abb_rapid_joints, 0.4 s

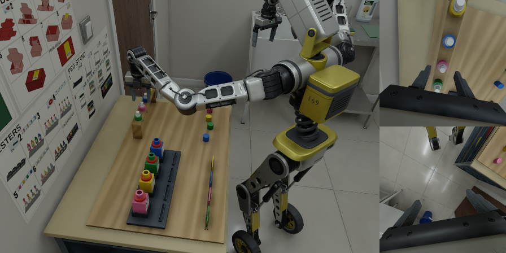R joints 132 32 -109 103 -55 87 -115, 389 -109 295, 0 0 -100, 0 100 0, 110. L joints 60 59 -31 64 61 -111 129, 465 531 150, 0 0 -100, -67 -74 0, 56. Torso joints 441. Base. Camera -541 986 899, 62 -45 -64, -57 -82 2
T_ROB_R: MoveAbsJ [131.8,31.8,-109.0,103.3,-55.1,87.5,-115.3], vmax, fine, tool0;
T_ROB_R: g_MoveTo 110.0;
T_ROB_L: MoveAbsJ [59.8,59.2,-31.3,63.7,60.8,-110.6,129.3], vmax, fine, tool0;
T_ROB_L: g_MoveTo 56.2;
Set_torso [440.6];
Set_base [0.0,0.0,0.0];

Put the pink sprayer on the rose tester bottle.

T_ROB_L: MoveAbsJ [53.1,59.3,-30.4,64.0,61.4,-104.8,129.4], vmax, fine, tool0;
Set_base [-0.1,0.0,0.0];
